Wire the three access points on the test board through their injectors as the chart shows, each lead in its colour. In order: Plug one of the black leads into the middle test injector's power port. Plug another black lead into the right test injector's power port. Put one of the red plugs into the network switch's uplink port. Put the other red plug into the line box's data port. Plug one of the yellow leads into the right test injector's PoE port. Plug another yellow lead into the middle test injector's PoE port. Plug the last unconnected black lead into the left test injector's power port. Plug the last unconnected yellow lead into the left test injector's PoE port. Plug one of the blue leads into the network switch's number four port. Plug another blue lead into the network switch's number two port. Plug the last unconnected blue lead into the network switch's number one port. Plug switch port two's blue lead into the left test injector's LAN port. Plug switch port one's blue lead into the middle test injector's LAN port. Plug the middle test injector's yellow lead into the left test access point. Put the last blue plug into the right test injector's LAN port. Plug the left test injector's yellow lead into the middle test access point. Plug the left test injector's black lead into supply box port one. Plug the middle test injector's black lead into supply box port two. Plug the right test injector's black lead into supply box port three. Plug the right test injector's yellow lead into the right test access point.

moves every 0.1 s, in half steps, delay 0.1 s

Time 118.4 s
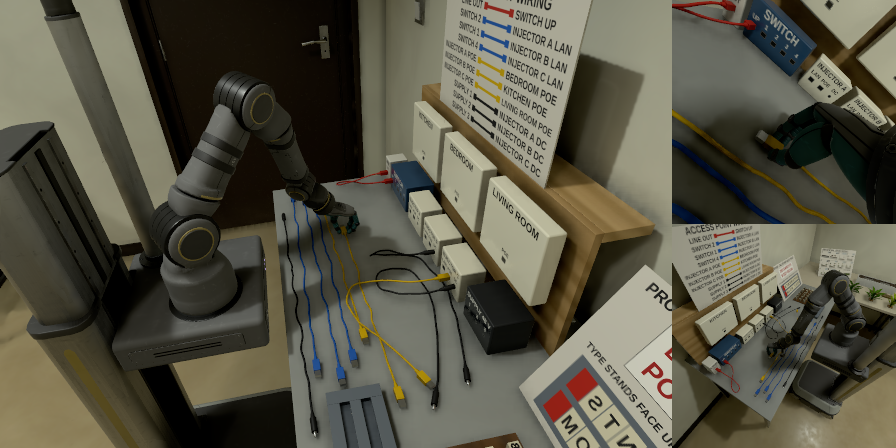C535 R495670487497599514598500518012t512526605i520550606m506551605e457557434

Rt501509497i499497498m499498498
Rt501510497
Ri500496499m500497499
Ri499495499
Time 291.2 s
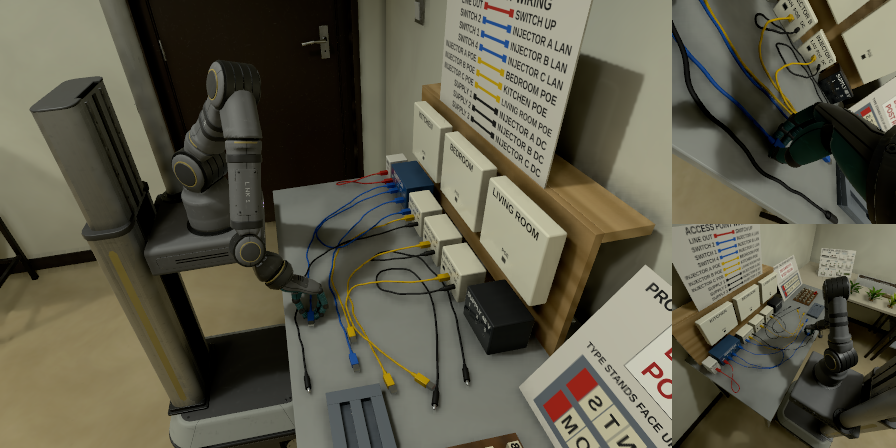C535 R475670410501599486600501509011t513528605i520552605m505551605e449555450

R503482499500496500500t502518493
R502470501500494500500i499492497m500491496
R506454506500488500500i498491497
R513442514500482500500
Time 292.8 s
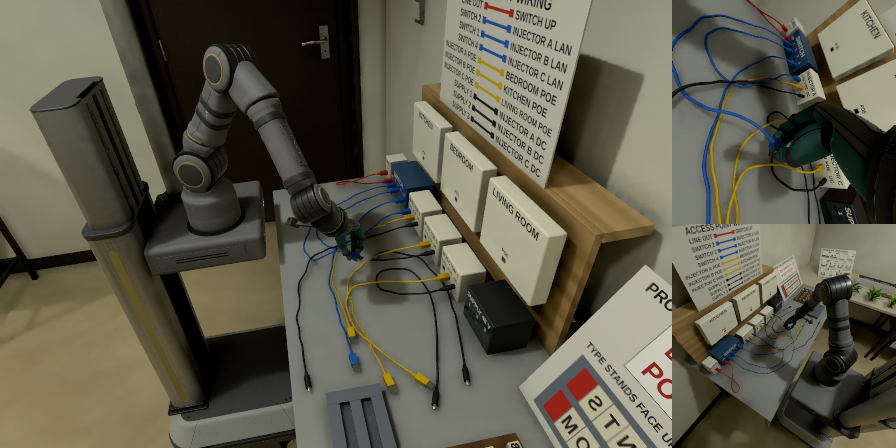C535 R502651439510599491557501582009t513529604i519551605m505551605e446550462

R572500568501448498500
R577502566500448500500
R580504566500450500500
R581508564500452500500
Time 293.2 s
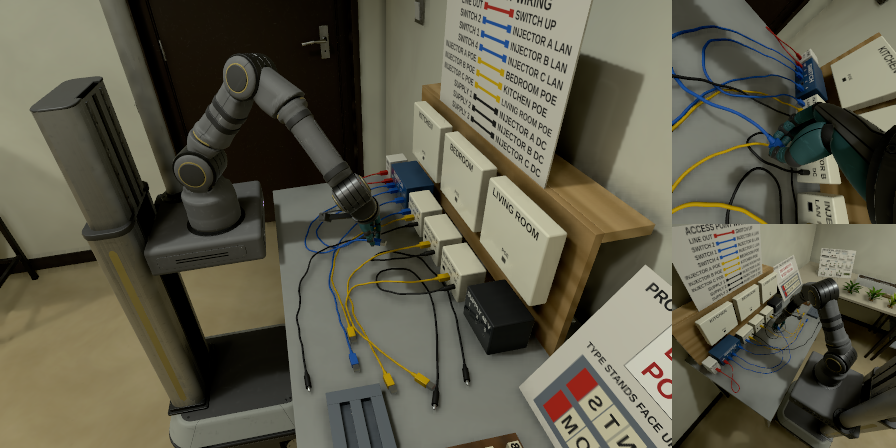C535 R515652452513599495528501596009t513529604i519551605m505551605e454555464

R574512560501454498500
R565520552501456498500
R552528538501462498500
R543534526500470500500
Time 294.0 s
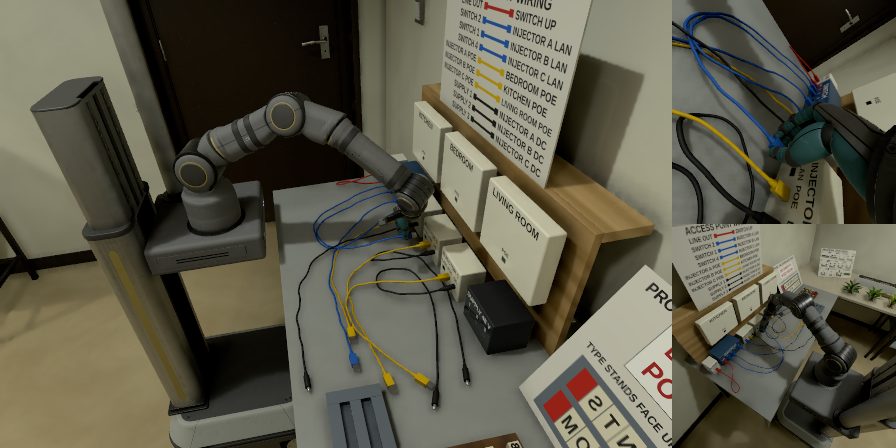C535 R535661465513599501485501599009t513529604i520552605m505551605e471576466

R507508499
hold
hold
R500500500t501517494i499491497
hold
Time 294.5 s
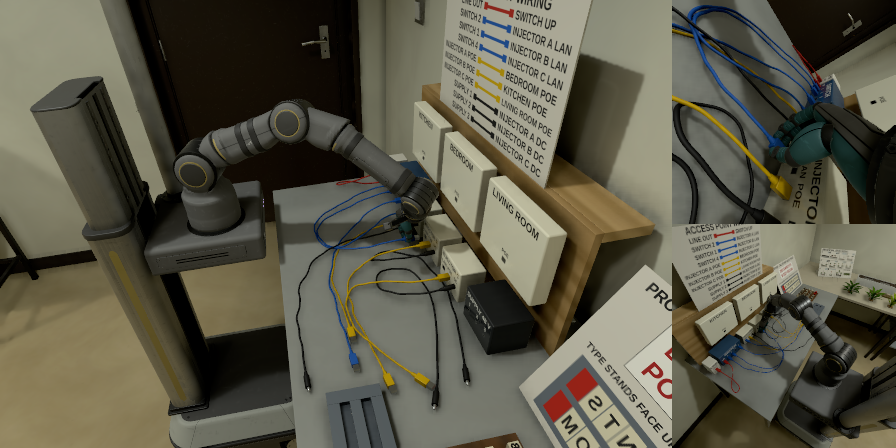C535 R536663465513599502482501598009t513529604i520552605m505551605e473580465

hold
R503498499500498500500t500514495i499493498m499492497
R505498498500496500500t500512496i499494498m499493497
R510498499499494502500t500511496
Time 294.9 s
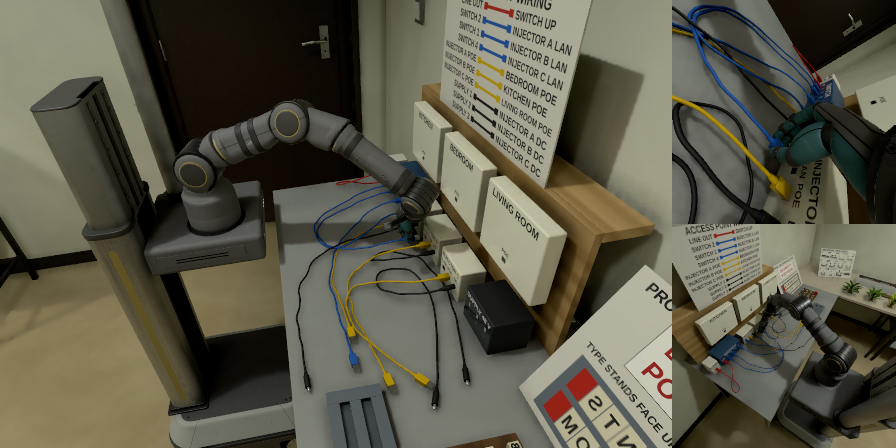C535 R536663465513599502481501598010t513529604i520552605m505551605e473580465

R510500499499494502500t500510497i499495499m500494498
R512500500t500510497
R509500500t500510497
R509500500m500495498
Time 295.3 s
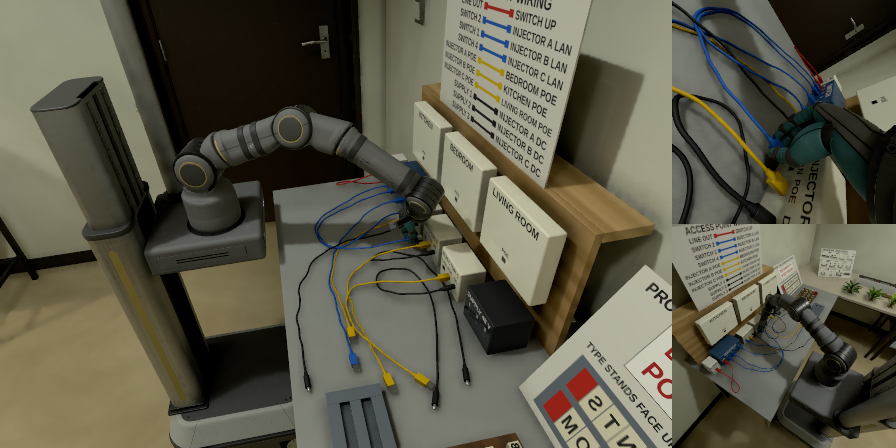C535 R538663465512599502478501598010t513529605i520552605m505551606e474583465

R508498502t500509498i500496499
R508498502
R508500502
R508500502t500509497
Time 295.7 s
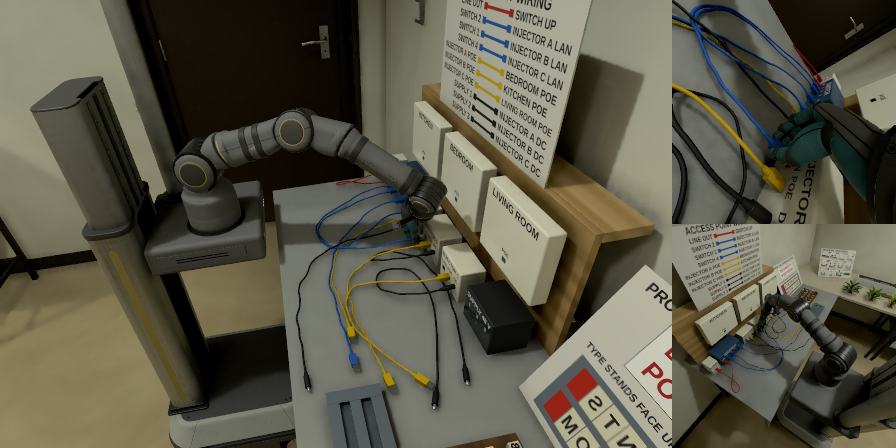C535 R539663466512599502479501598010t513528605i520551606m505551606e475585464

R507500499
R507498499
R507498499
R508500502
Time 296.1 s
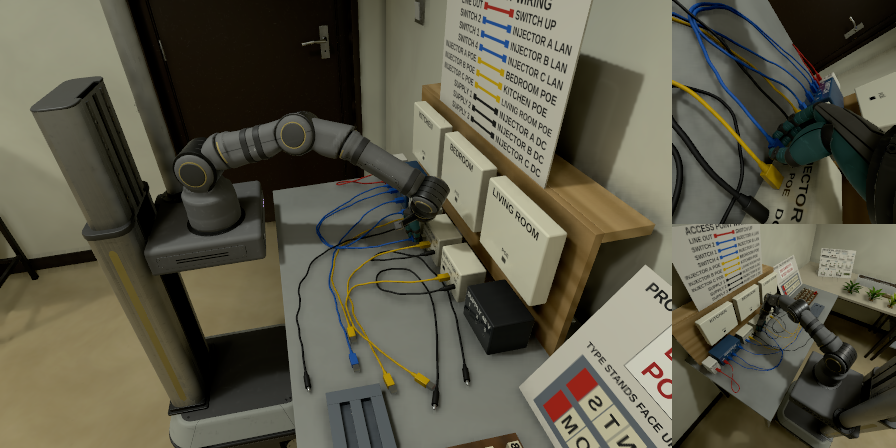C535 R541663466513599502478501598010t513528605i520551606m505551606e475587464

R508500502
hold
R500500500
hold
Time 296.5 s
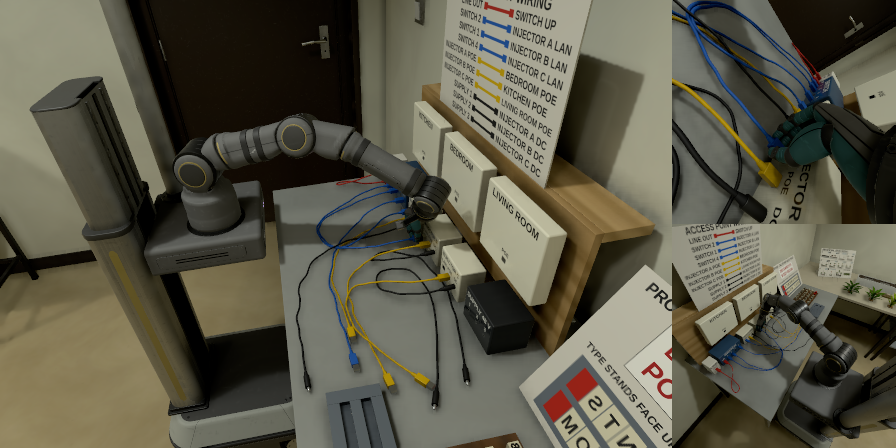C535 R541663466512599502479501598010t514528605i520552606m505551606e476588464

hold
R500498500
hold
hold
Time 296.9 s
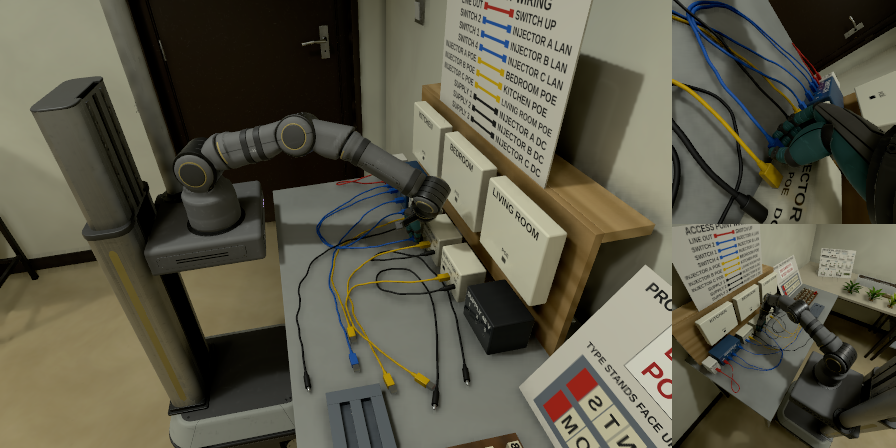C535 R541663466513599502479501598010t513528605i520552606m505551605e475587464

hold
Rt500513496i499493498m499493497
R501498498t502526488i498487494m499487493
Rt504539477i496480490m499480489
R502500497t505540475i496480490m499480488
Rm499480488
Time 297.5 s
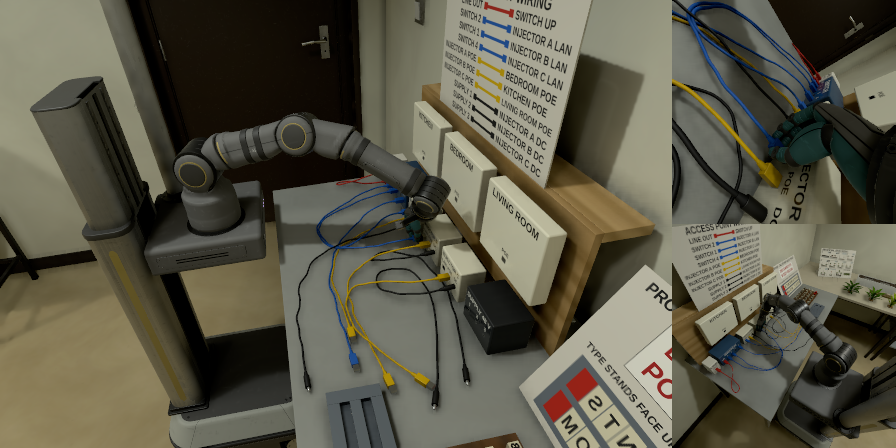C535 R541663466513599502479501598008t513529604i521550605m505550605e475587464

hold
Ri497479490
R505498498
R508498498
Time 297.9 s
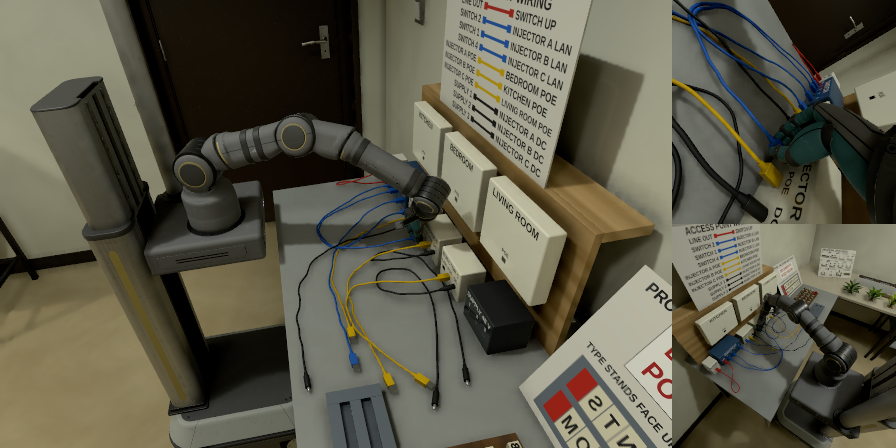C535 R541663466513599502478501598008t513530604i519551605m505550605e475588464

R510500499
R512500500
R512500500
R513500498
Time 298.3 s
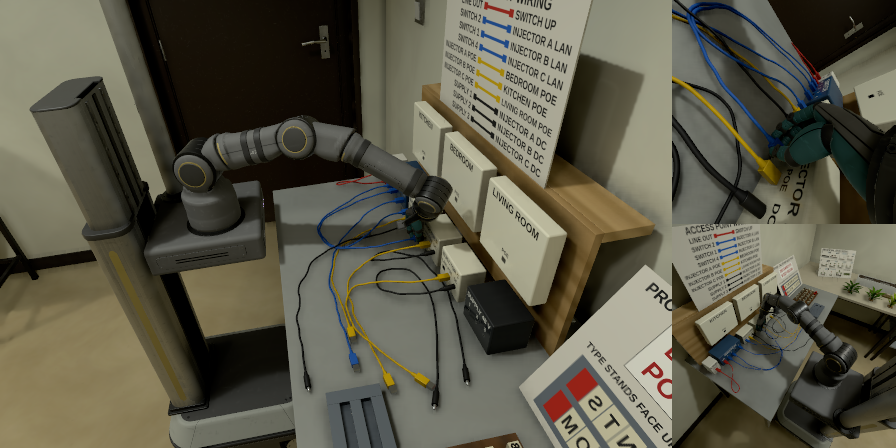C535 R542663466512599502478501598008t513530604i522550605m505550605e476589463

R513500498
R514500499
R515500497
R517500498
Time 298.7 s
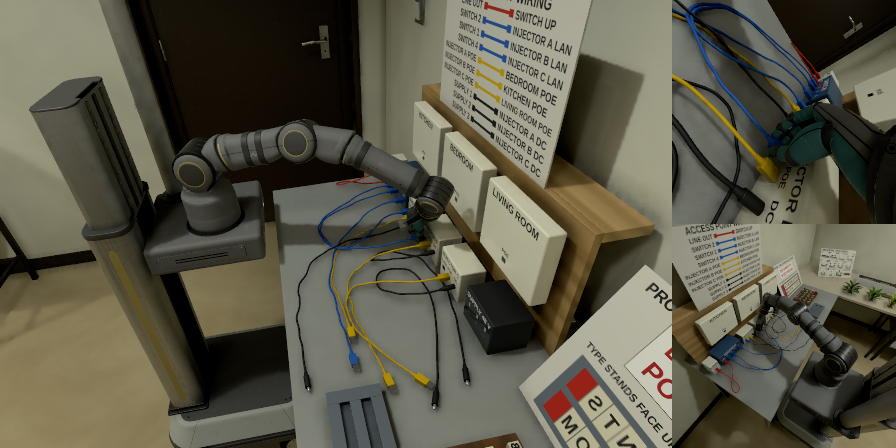C535 R543662465512599502478501598008t514530604i523550605m506551605e476591463

R519500499t505540474i494481491
R522502498
R522502498
R518500496i498477490
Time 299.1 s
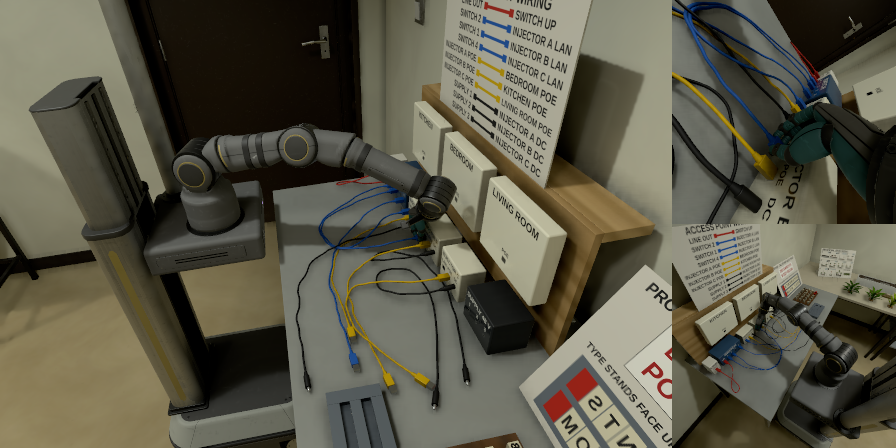C535 R544663466512599502478500598008t515532604i519552605m506552605e477594462

hold
hold
R515500497499502497500
hold
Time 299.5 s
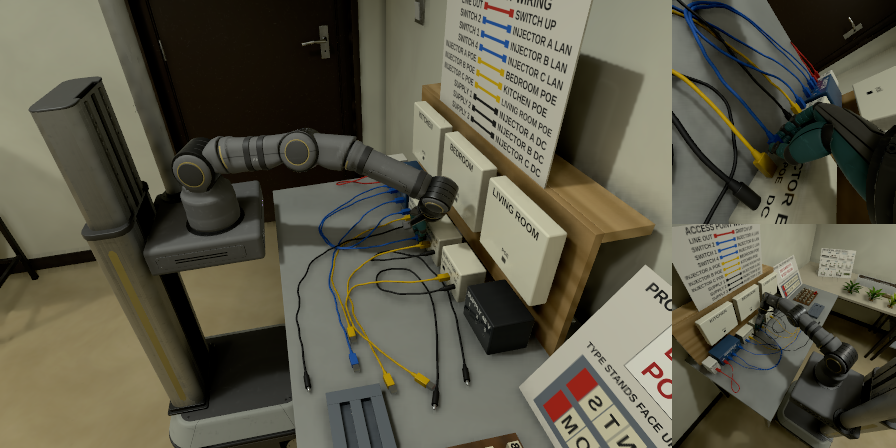C535 R545663466511599502477500597008t517533604i517554606m506553605e477596462

hold
R510500499
R504500497
R498500499
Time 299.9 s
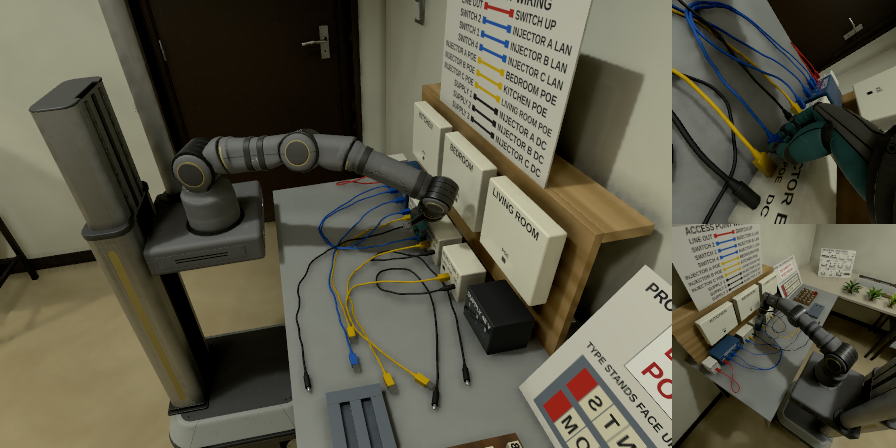C535 R545663466512599503477500597008t517533604i517554606m506553606e477596462

R496500500
R496500500
hold
hold
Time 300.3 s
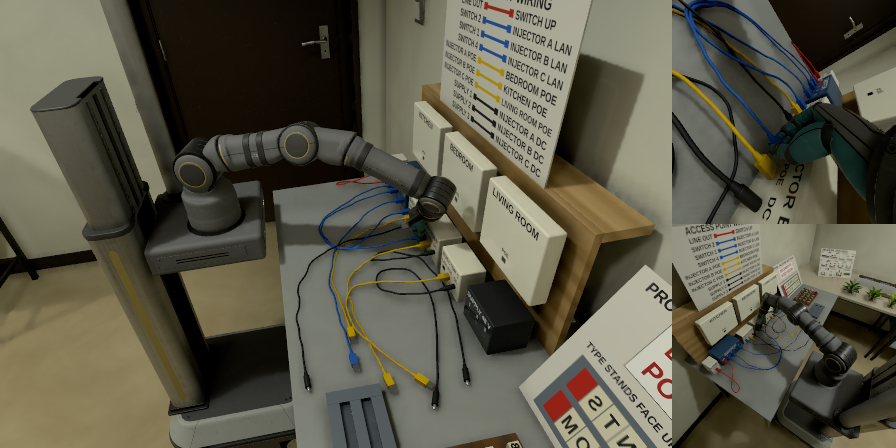C535 R544663466513599502478501597008t515533604i516553606m505553605e476592463

hold
hold
hold
R497498498
hold
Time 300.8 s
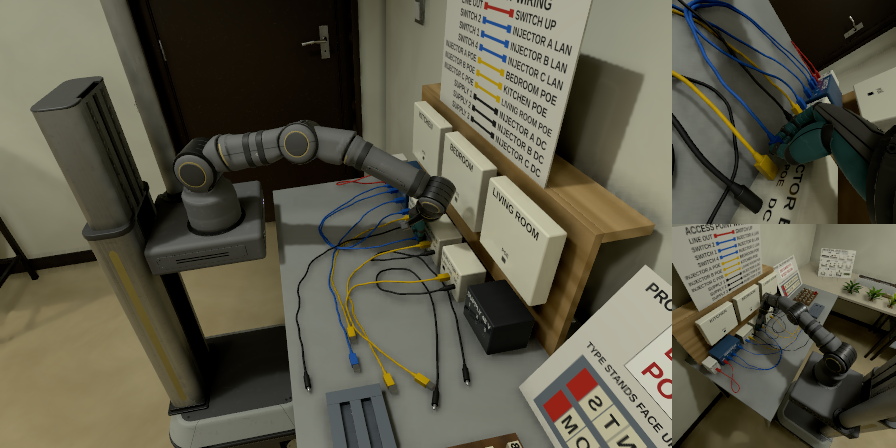C535 R544663466513599502478501598008t515533604i516553606m505553605e476591463

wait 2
R498498499
hold
Rt505537474
hold
R498498499500500500500t503525487i501484494m499486493
Rt500505498i500497499m500497499
Rt500499500i500501500m500501500
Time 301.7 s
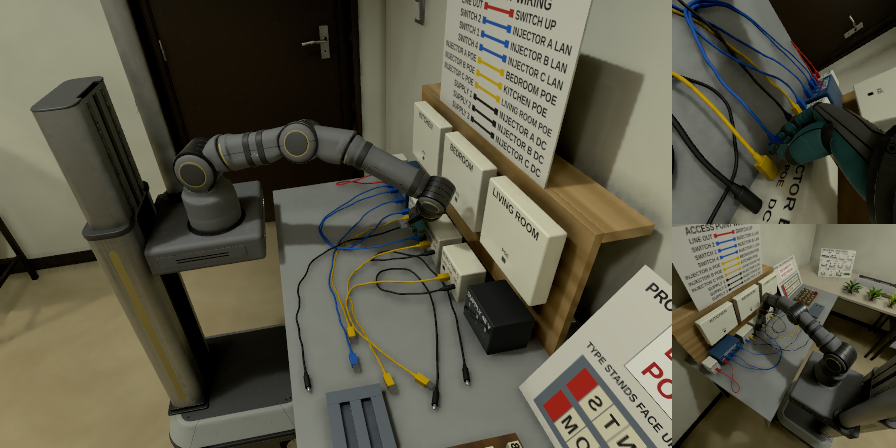C535 R544663466513599502478501598008t515532604i517553606m505553605e476591463

Rt500499500i499502500m501502500
Rt500499500i499502500m500502500
Rt500499500i499502500m500502500
Rt500497500i499503500m500504500
R500500500i500501500m500501500
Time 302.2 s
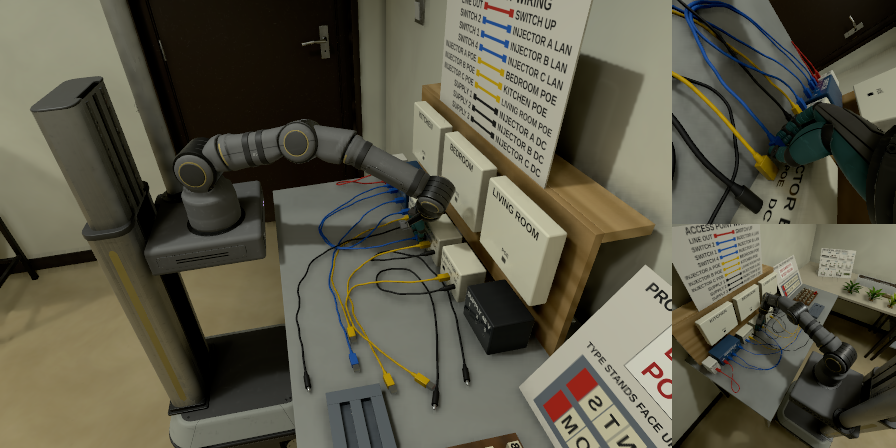C535 R544663466513599502478501598014t515530604i515556606m505556606e476591463

Rt500495500i501499500m500499500
Rt499496500i502498500
hold
Rt498497500i503499499
Rt498496501
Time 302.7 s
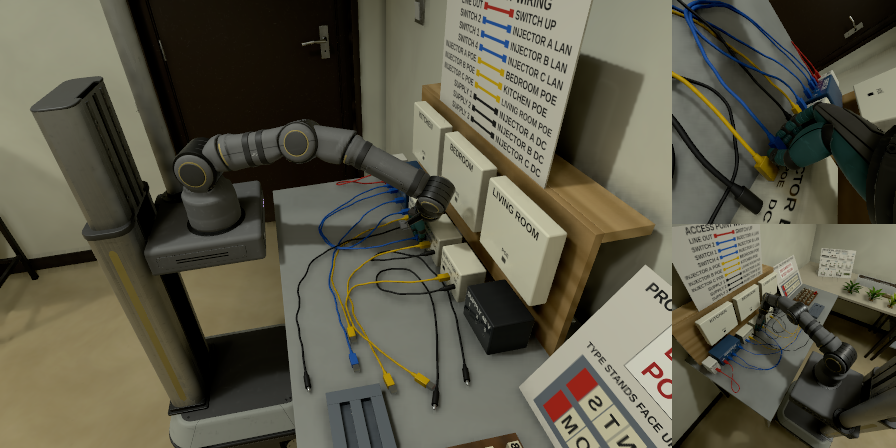C535 R544663466513599502478501598018t514526604i517556606m505556606e476591463

hold
hold
R498494499t499496500
R495488497
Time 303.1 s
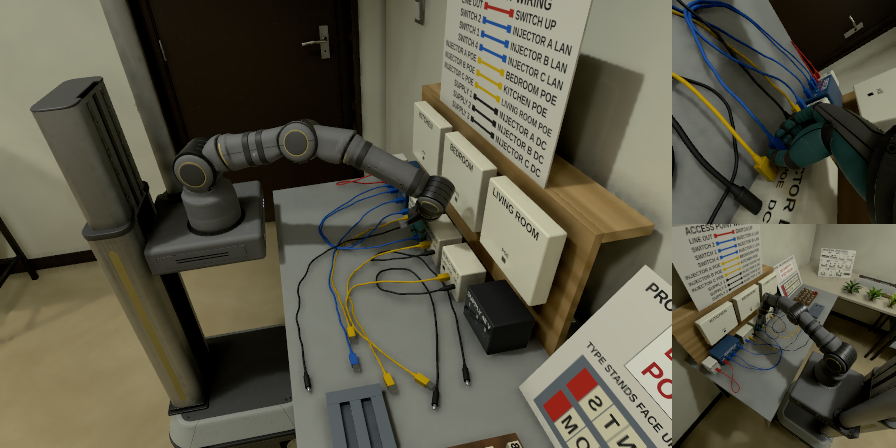C535 R544663466513599502478501598018t513525604i519556605m505556606e476591463

R487472495500502500500t499496500
R478458494500504500500
R462438490500510500500t500499501
R449430485500516500500t500501500
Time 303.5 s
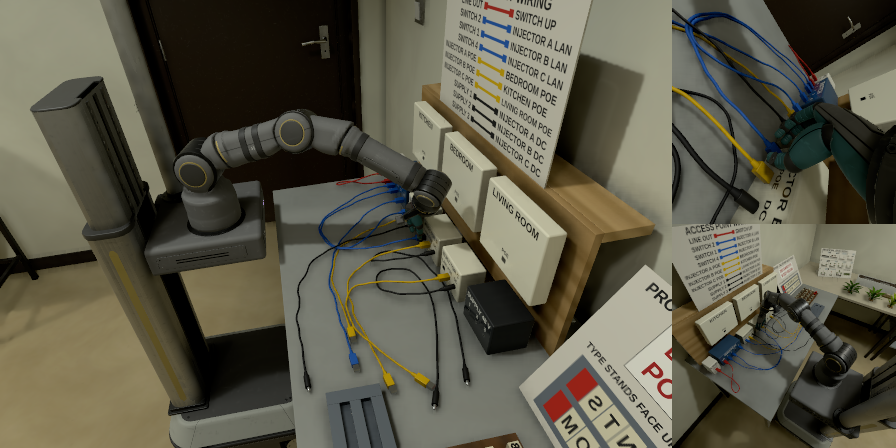C535 R541657465513599502480501598022t512521604i519556605m505556606e475585464

R442430469498528499500
R442442451498538499500
R453464425499548497500t500501500i501500500
R465484402499554497500
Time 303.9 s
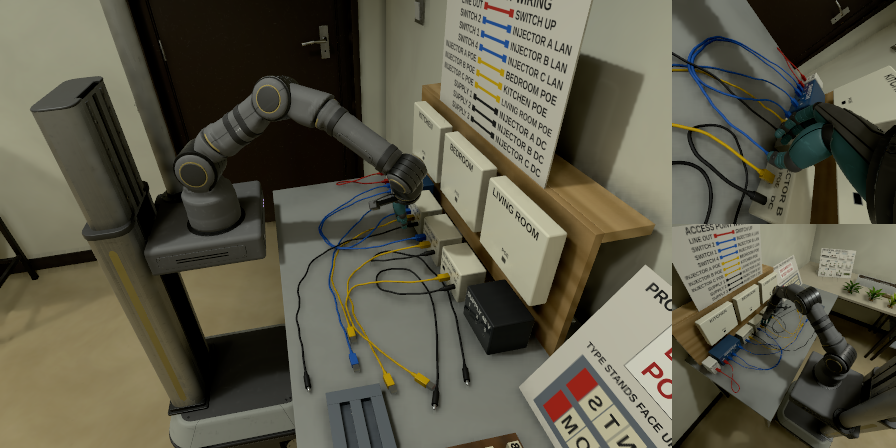C535 R531646459514599498498502600021t512523604i519556605m505556606e466568466

R473498384499560497500
R477504377498562499500
R479506371497562498500
R478506368497560496500
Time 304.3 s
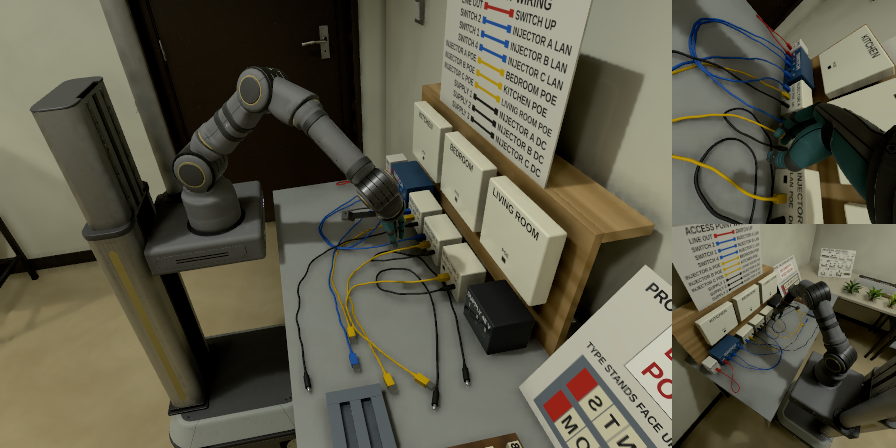C535 R525645438514599492535502594020t513523604i520556605m505556606e460562462

R474506366497560496500
R470506366497560496500
R468506365497558496500
R465506366497556496500
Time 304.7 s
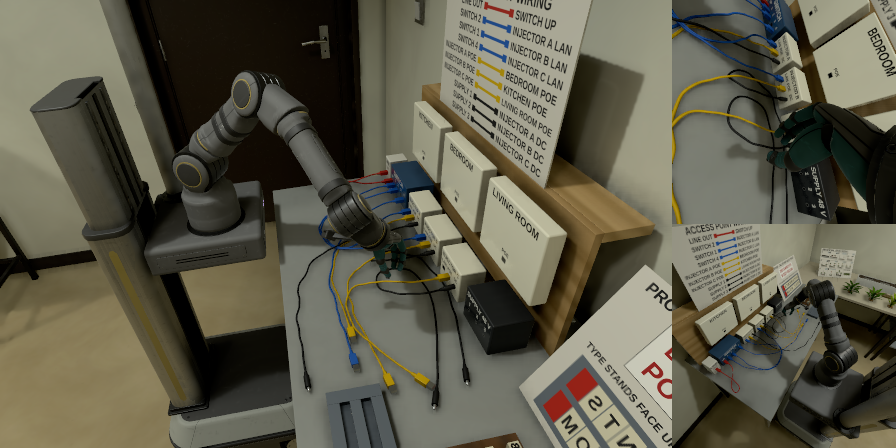C535 R520646413512598486567502574020t513523604i520556605m505556606e459562455

R463506367497554496500
R460506372497552496500
R461510377497550498500
R464516385497548498500
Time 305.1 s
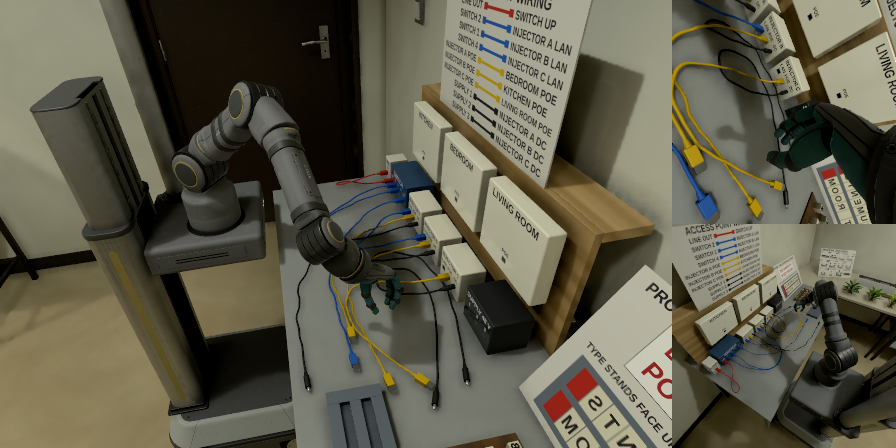C535 R513648389509598482588501547020t513523604i520556605m505556606e458565447

R471522401497542498500
R478524421497536496500
R486520448499526497500
R493514468498516499500
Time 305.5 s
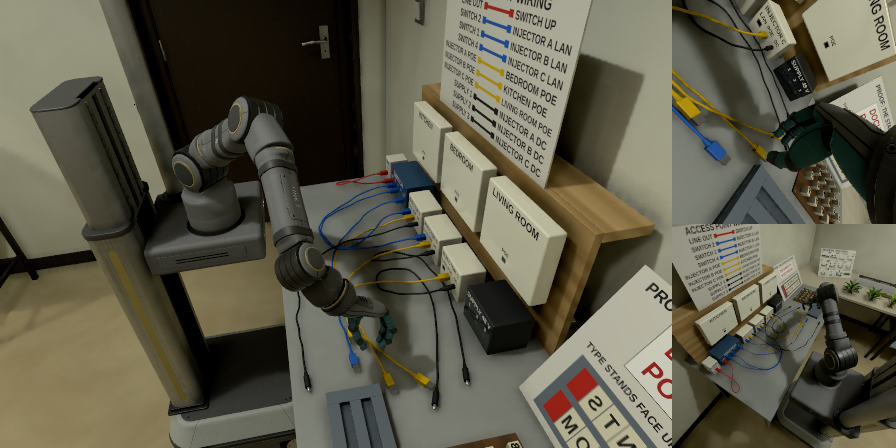C535 R507651372505598479597500523020t513523604i520556605m505556606e458570440

R498508487498508499500
hold
R502500501
hold
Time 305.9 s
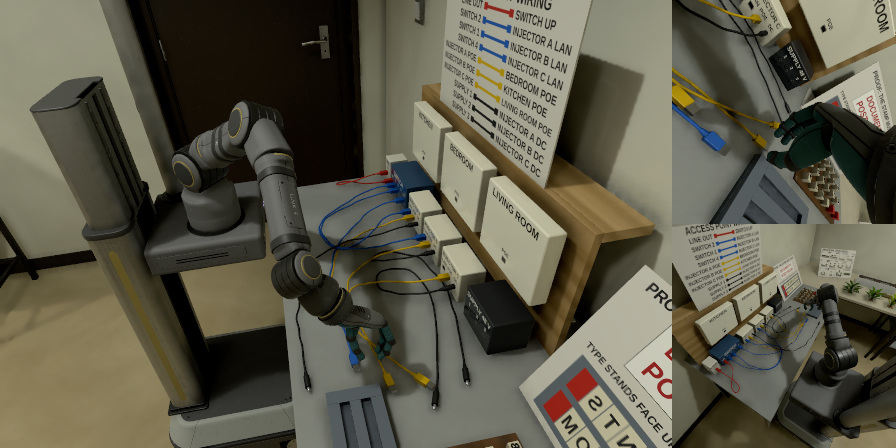C535 R507653369504598478598500517020t513523604i520556605m505556606e458572438

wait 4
R503500504
hold
hold
hold
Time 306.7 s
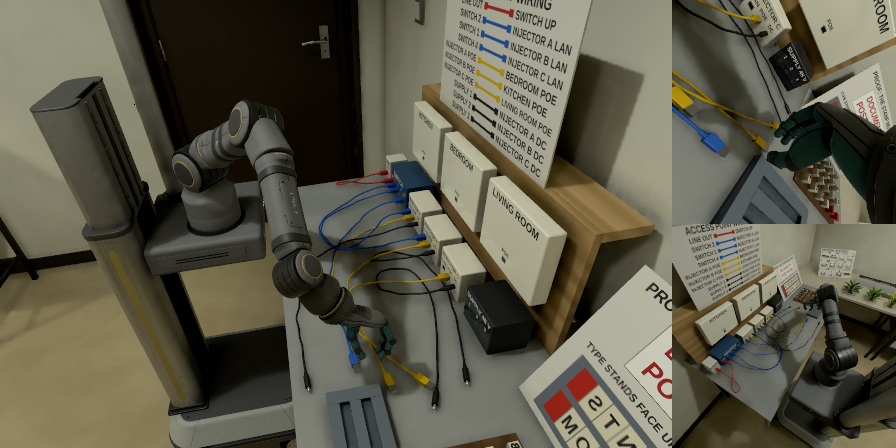C535 R507653369504597478598500518020t513523604i520556605m505556606e458572439

B501500500
B508500500
B518500500
R504500500 B524500500
B518500501
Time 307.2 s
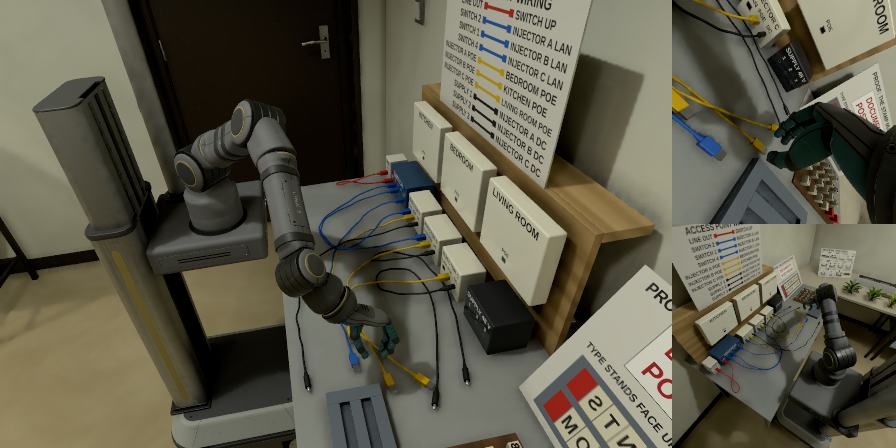C535 R510653370504597478598499518020t513523604i520556605m505556606e461572439

hold
hold
hold
hold
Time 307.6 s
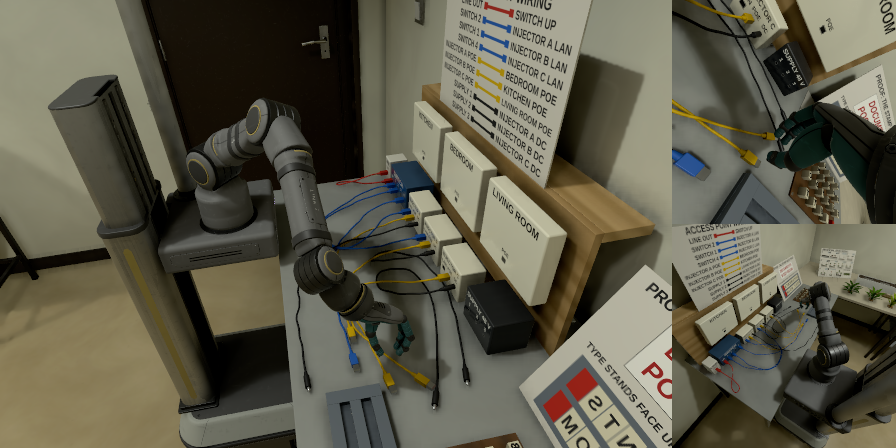C535 R515653371504597478598500518020t513523604i520556605m505556606e466572440

Rt500499500i500501500m501501499
R500504500500498500500t500498500
R499512497500496500500
R500526496500492500500m500501500
